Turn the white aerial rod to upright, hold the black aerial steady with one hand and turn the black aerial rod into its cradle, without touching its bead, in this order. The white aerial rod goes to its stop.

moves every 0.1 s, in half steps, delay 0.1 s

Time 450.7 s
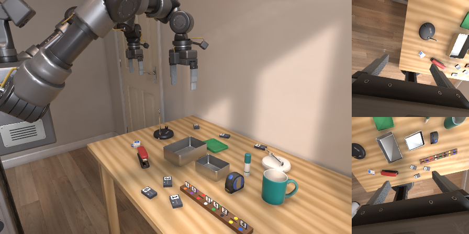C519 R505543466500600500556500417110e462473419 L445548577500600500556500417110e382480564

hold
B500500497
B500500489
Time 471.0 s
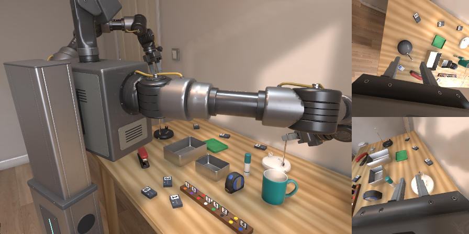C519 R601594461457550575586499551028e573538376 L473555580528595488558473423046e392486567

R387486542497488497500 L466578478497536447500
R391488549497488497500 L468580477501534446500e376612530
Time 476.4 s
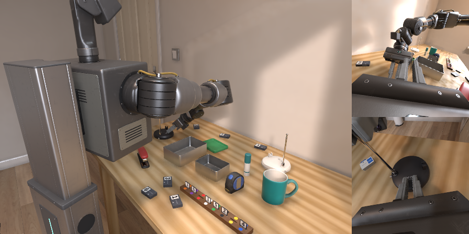C519 R486630566431566529539500592013e542556486 L476602558592500461461500408012e359564577

L500500502500500500497
hold
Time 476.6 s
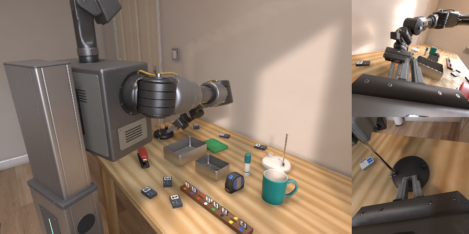C519 R486630566431566529539500592013e542556486 L476602558592500461461499408008e359563577

hold
L500500502498498500500
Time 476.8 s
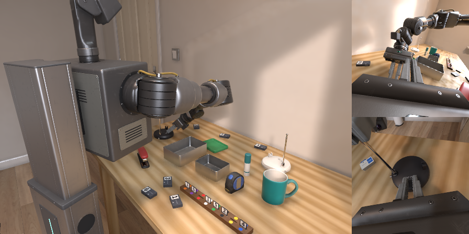C519 R486630566431566529539500592013e542556486 L476602558592500461461500408005e359563577

L503500505495492503500
L505502513487486507509
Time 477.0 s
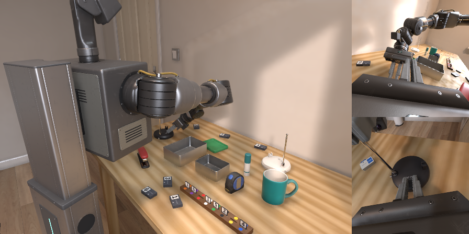C519 R486630566431566529539500592013e542556486 L476602558592500462462499408005e359563577

L509502518482480509500
L510504522478474512500
